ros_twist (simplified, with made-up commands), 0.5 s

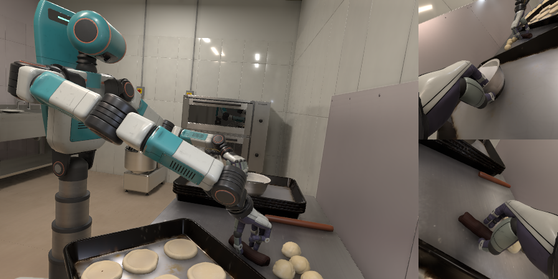R 708 -79 25, 0 1 -100, 56 83 1, 36, tips 15 21 122, 24 73 123, 6 71 123, -9 32 79, -18 32 70. L 566 371 76, 33 -24 -91, -75 53 -41, 2, tips 15 -38 122, 21 -58 122, 3 -52 122, -13 -53 119, -28 -66 107. Camera 793 -739 399, -32 94 -14, 94 33 9

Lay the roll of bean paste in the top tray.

right_twist: {linear: {x: 0.001, y: -0.006, z: -0.013}, angular: {x: 0.00, y: 0.00, z: 0.00}}
right_gripper: {position: 0.006}
right_thumb: {thumb_x: 0.000, thumb_y: 0.021, thumb_z: 0.000}
right_index: {index_x: 0.000, index_y: -0.020, index_z: -0.002}
right_middle: {middle_x: 0.000, middle_y: -0.019, middle_z: -0.001}
right_ring: {ring_x: 0.000, ring_y: 0.000, ring_z: 0.000}
right_little: {little_x: 0.000, little_y: 0.000, little_z: 0.000}
left_twist: {linear: {x: 0.001, y: -0.004, z: 0.013}, angular: {x: 0.00, y: 0.00, z: 0.00}}
left_gripper: {position: 0.029}
left_thumb: {thumb_x: 0.000, thumb_y: 0.031, thumb_z: 0.000}
left_index: {index_x: -0.001, index_y: -0.031, index_z: 0.002}
left_middle: {middle_x: 0.000, middle_y: -0.033, middle_z: 0.003}
left_ring: {ring_x: 0.000, ring_y: -0.025, ring_z: 0.002}
left_little: {little_x: -0.002, little_y: -0.021, little_z: 0.000}
